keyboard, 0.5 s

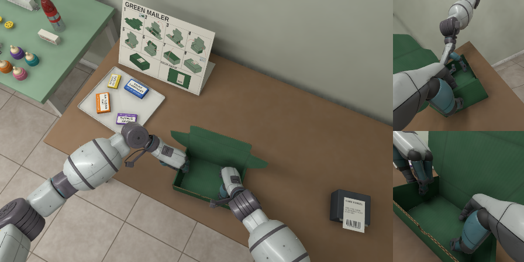R 102 1237 300, -21 98 1, 8 0 100, 37, tips 22 19 153, 21 98 154, 9 54 93. L -59 1202 356, 22 97 -6, -94 23 27, 0, tips 22 -45 150, 24 -73 153, 9 -56 79. Base. Camera 1260, 0 92 40, 100 0 0

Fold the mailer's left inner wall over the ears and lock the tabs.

R> z4 thumb 0 -1 -1 index 1 -1 0 L> a2 f13 i2 j6
